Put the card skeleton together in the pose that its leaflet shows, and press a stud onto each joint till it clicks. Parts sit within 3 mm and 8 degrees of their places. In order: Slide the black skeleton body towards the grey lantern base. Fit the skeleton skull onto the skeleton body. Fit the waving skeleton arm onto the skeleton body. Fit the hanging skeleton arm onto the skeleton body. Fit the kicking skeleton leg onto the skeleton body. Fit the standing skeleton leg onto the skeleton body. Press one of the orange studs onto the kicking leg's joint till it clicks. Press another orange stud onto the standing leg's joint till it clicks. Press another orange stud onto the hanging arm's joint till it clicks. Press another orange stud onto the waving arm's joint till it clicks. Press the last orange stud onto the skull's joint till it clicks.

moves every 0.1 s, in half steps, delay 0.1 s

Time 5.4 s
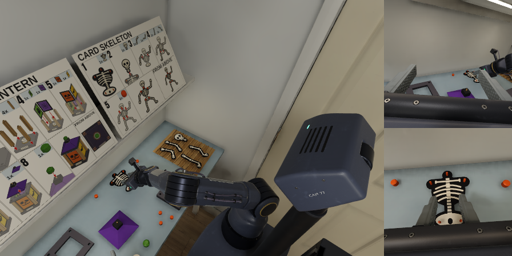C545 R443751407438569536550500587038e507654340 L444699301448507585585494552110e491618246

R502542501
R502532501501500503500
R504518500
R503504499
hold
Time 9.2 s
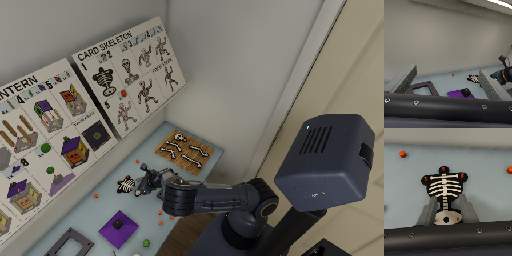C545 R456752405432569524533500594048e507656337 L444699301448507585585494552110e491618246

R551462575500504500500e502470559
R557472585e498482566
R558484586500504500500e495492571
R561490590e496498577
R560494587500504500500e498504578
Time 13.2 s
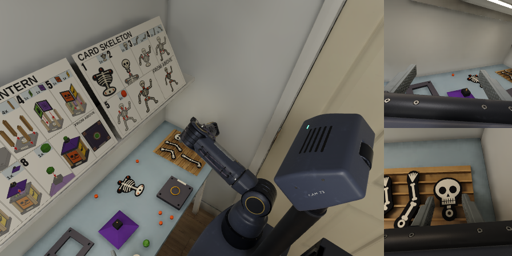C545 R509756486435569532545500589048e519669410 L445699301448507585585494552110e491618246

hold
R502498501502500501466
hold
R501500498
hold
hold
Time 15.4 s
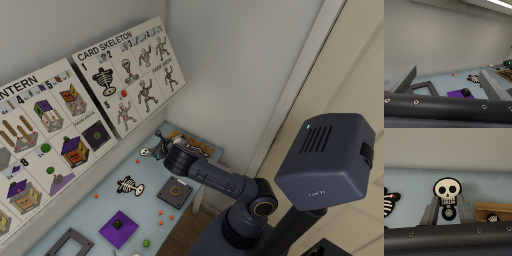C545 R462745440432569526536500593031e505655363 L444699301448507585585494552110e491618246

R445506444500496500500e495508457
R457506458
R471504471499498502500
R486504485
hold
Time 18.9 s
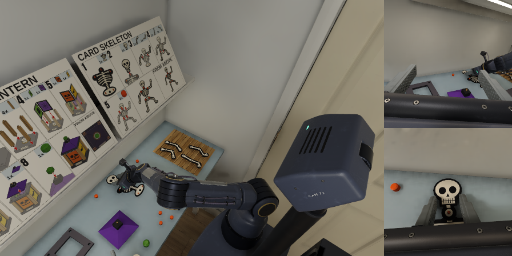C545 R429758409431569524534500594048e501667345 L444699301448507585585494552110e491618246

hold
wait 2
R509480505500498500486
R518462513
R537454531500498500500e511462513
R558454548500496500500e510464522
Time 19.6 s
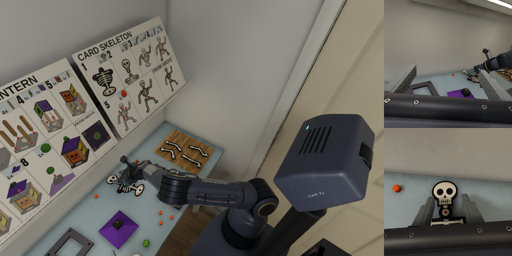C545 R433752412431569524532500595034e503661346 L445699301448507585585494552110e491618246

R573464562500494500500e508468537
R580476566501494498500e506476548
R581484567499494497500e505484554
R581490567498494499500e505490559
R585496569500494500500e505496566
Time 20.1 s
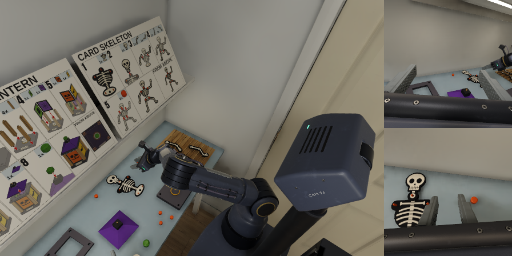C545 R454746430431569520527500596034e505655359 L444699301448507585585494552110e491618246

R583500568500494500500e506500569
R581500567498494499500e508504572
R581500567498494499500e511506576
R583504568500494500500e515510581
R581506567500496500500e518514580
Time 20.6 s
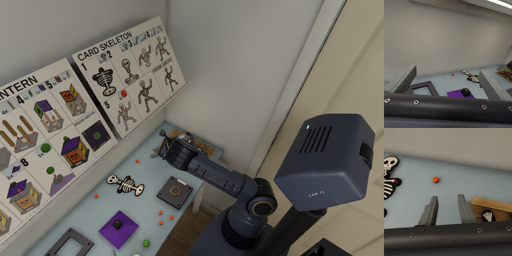C545 R475746449430570516522500598034e507656379 L445699301448507585585494552110e491618246

R572510559498496499500e518518571
R561508550500496500500e519518562
R548508540501496498500e515516546
R533506527e511512532
R518504513e506508517
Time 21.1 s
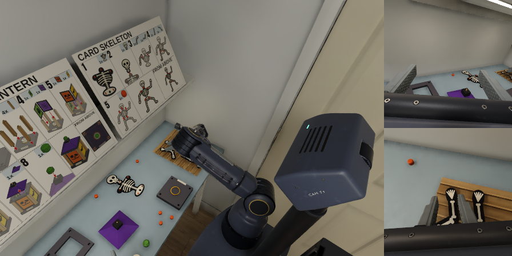C545 R490749461431571513518500598034e511660394 L445699301448507585585494552110e491618246

Re501504505
hold
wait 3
R501500498
hold
hold
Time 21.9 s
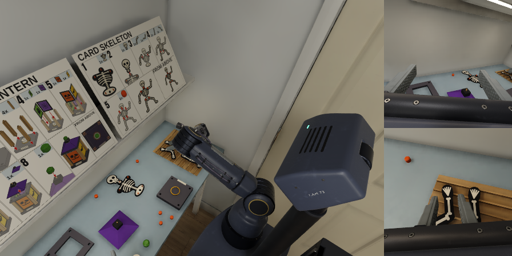C545 R490749461431571513519500598034e512660394 L445699301448507585585494552110e491618246

hold
R501514498
R501530498
R502534501
R502526501
R503516499
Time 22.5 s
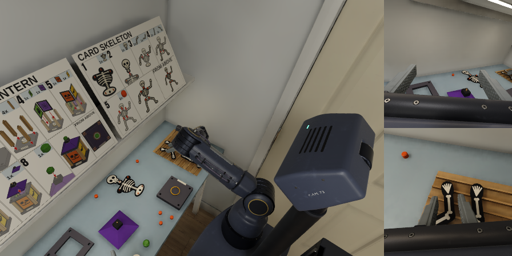C545 R490755461431571513519500598034e511664397 L445699301448507585585494552110e491618246

hold
hold
R500498500499498502466
Re497506498
R502498501500500500500
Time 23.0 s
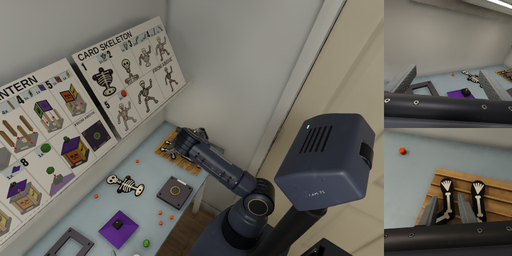C545 R490756461430570512518500598034e511665397 L445699301448507585585494552110e491618246

hold
hold
hold
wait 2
R497478493500502500500
R488460486500506500500e495470469
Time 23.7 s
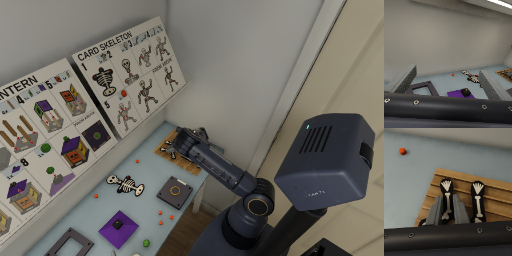C545 R490756461430571513518500598018e511664396 L445699301448507585585494552110e491618246

R466452468500514500500e486460438
R442458449500522500500e480458409
R427470436502528501500e476464391
R424486432500530500500e479478387
R425496430500530500500e485488391
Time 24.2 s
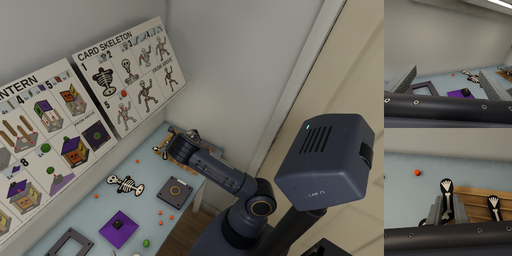C545 R477746449434570525536500593018e506654372 L445699301448507585585494552110e491618246

R425502430500530500500e490496396
R435508438500526500500e494504413
R441510446500522500500e497508431
R458512461500518500500
R471508474500512500500
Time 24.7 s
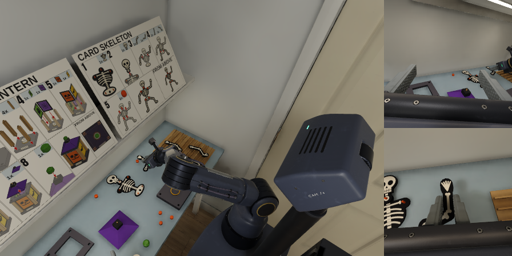C545 R459748433442571540557500582018e505655351 L444699301448507585585494552110e491618246

R488504486
R496500495
hold
hold
R480502498
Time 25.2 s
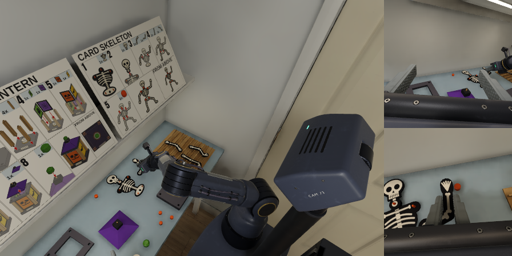C545 R456749430444571542560500580018e505655350 L445699301448507585585494552110e491618246

R457504498
R444510497
R441512498
R455520497
R478526498
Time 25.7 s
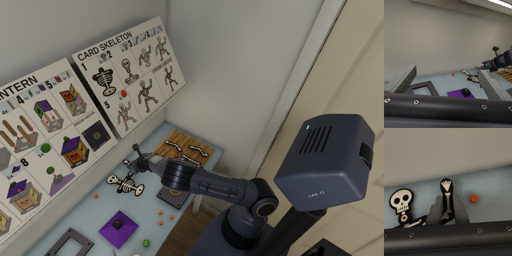C545 R442752429444571542560500580018e504657355 L444699301448507585585494552110e491618246

R491524499
R500516500
R502512501
R502512501
R502508501
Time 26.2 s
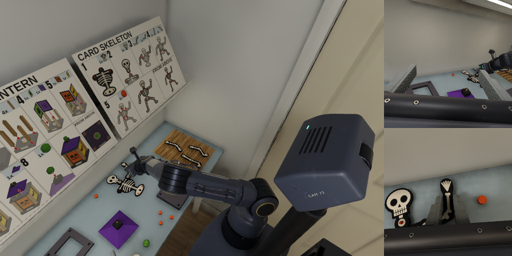C545 R441758429444571542560500580018e502663354 L445699301448507585585494552110e491618246

R503502499
hold
hold
R503498499500502500516
hold
hold
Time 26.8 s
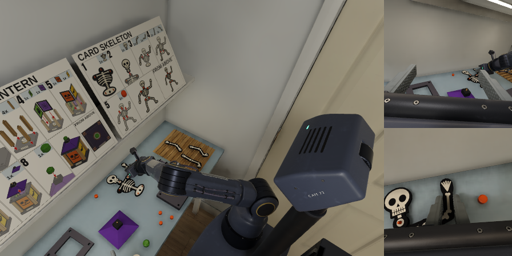C545 R441758429444571543561500580018e502663354 L444699301448507585585494552110e491618246

hold
hold
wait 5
R503498502
hold
hold
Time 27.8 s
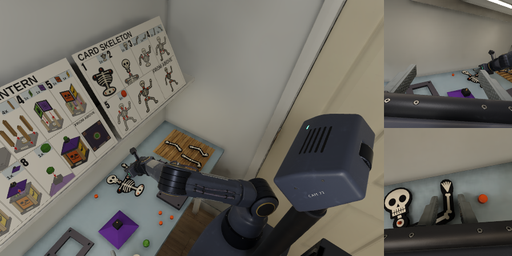C545 R441758429444571543561500580034e502663354 L444699301448507585585494552110e491618246

hold
R510480506500500500503
R521462512497502498500
R546454528492506493500
R572460543489510487500e556404601
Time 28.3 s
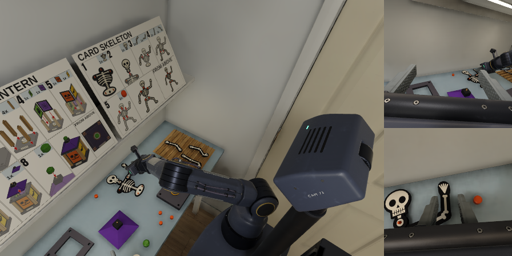C545 R444753431445572542562500579037e506653360 L444699301448507585585494552110e491618246

R574472544489510487500e570414621
R559484537492508490500e584434641
R554488534491508492500e599452654
R561486538489508491500e608470648
R579492547487510487500e611488631
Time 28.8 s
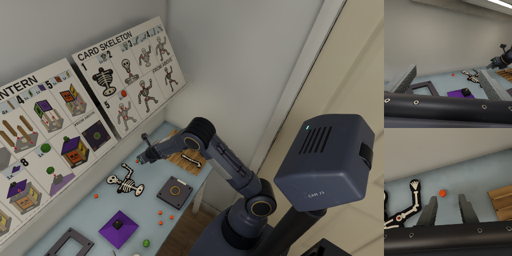C545 R460747442457581540568500573037e528637396 L445699301448507585585494552110e491618246

R592498552484512484500
R597498555483512485500
R599502556481512484500
R598506558481514484500
R591510554482514487500
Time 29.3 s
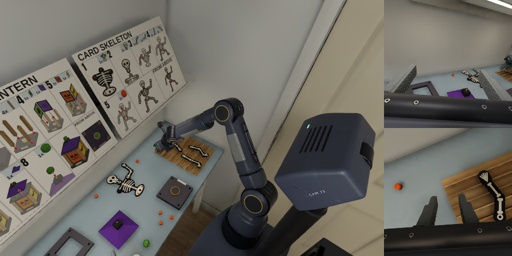C545 R485747457473591531576500565037e554639419 L445699301448507585585494552110e491618246

R583512549484512488500
R571512542487510490500
R551510528490506494500
R534506518493504496500
R517502507
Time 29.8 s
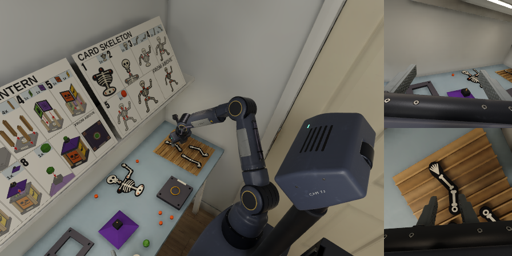C545 R503750469484596522582501558037e564643426 L445699301448507585585494552110e491618246

hold
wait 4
R500498500
hold
R499498497
hold
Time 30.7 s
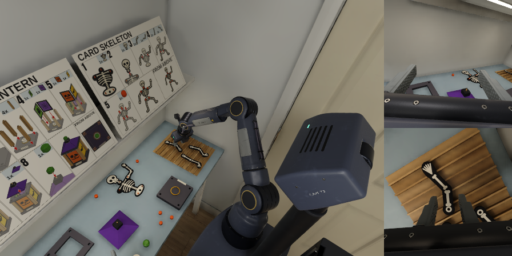C545 R504750469485597521582500557037e564643426 L445699301448507585585494552110e491618246

hold
R503514499
R501530498
R501536498
R501528498
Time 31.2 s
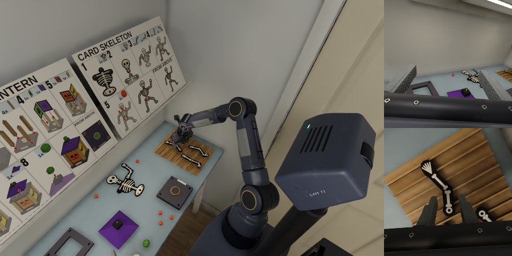C545 R504754469485597521582500557037e563646427 L445699301448507585585494552110e491618246

R503514499
hold
hold
R501498498500500500463
hold
hold
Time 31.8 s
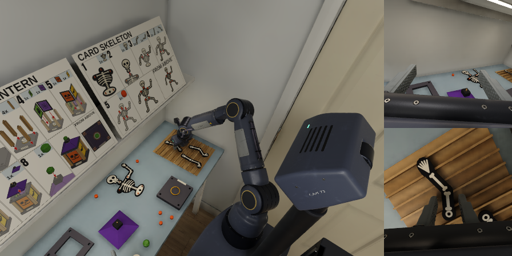C545 R504757469485597521582500557037e562647427 L445699301448507585585494552110e491618246

hold
hold
hold
hold
hold
R498482496500496500500
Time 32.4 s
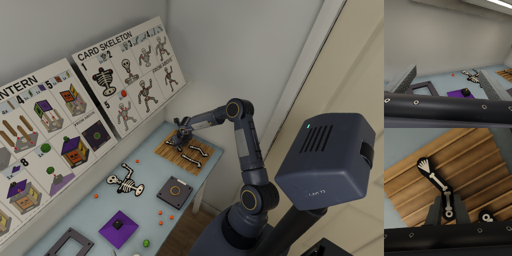C545 R504757469485597521582500557020e562647427 L445699301448507585585494552110e491618246

R493466491500490500500
R487466483500480500500
R480474474500470500500
R477482472500464500500
R475486471500462500500
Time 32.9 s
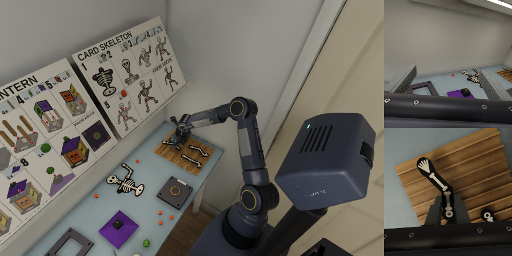C545 R499750464481597518568500574020e565644427 L445699301448507585585494552110e491618246

R476488470500464500500
R476488470500464500500
R474488469499462502500
R474490469499464502500e498506503
R476492470500464500500
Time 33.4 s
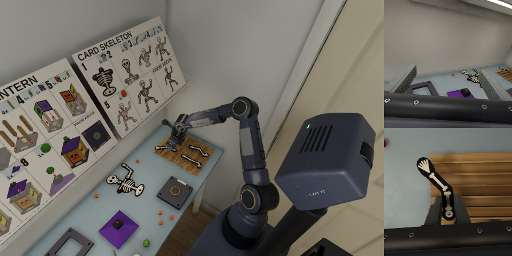C545 R492747456476596510538500592020e567645428 L445699301448507585585494552110e491618246

R476494470500464500500
R476496470500462500500
R476496470500462500500
R478496471500464500500
R478498471500464500500
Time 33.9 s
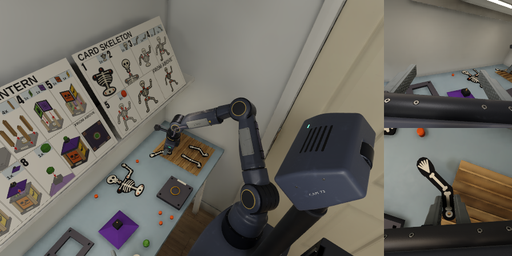C545 R486747448474597501504500600020e566649430 L445699301448507585585494552110e491618246

R476498470499464502500
R477498468499462502500
R476498470500462500500
R476498470500464500500
R477498468500464500500
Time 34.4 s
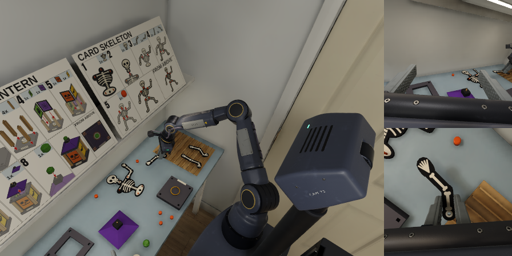C545 R479746440475597492470500595020e563654432 L445699301448507585585494552110e491618246

R479498469500462500500
R478498471500462500500
R478498471500464500500
R477498468500462500500
R479498469500462500500
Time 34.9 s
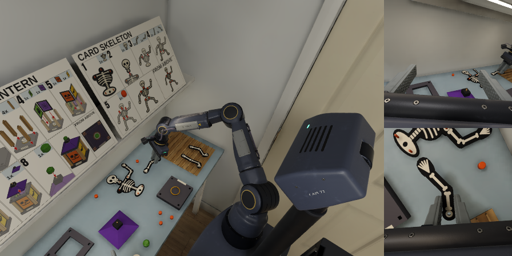C545 R473746432480597484439500579020e557660433 L445699301448507585585494552110e491618246

R479498469500462500500
R478498471500464500500
R478498471500464500500
R479498469500464500500
R481498470500462500500
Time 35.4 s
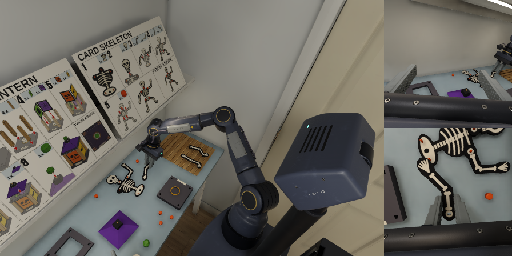C545 R467746423487597478415500553020e549665432 L445699301448507585585494552110e491618246

R480498472500462500500
R480500472500464500500
R480500472499464502500
R480502472499462502500
R480504472500462500500
